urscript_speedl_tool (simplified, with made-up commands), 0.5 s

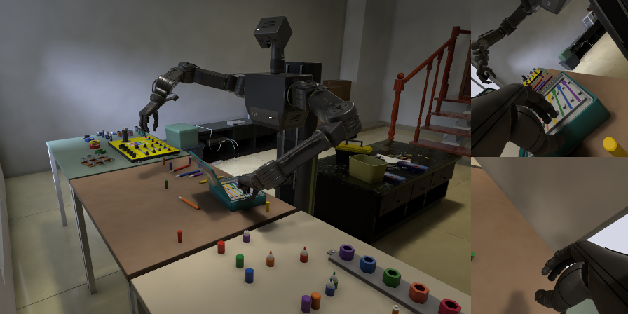R -357 302 1297, 0 100 0, -67 0 -74, 21, tips 13 23 105, 20 56 105, 5 56 105, -9 34 55, -18 33 50. L 47 465 1000, -16 93 32, 39 36 -85, 23, tips 12 -21 105, 20 -57 106, 5 -56 105, -8 -34 52, -18 -33 48. Base. Camera 517, 0 31 95, 100 0 0

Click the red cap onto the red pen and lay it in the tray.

right: speedl(in_tool([0.010, -0.073, 0.090, 0.00, 0.00, -0.97]), a=5)
right: rq_move(186)
right: set_thumb([0.000, 0.000, 0.000])
right: set_index([0.000, 0.000, 0.000])
right: set_middle([0.000, 0.000, 0.000])
right: set_ring([0.000, 0.000, 0.000])
right: set_little([0.000, 0.000, 0.000])
left: speedl(in_tool([-0.012, -0.038, -0.088, -0.08, -0.10, -0.31]), a=5)
left: rq_move(189)
left: set_thumb([0.000, -0.003, 0.000])
left: set_index([0.000, 0.000, 0.000])
left: set_middle([0.000, 0.000, 0.000])
left: set_ring([0.000, 0.000, 0.005])
left: set_little([-0.001, 0.000, 0.002])
set_base([0.000, 0.000, 0.000])
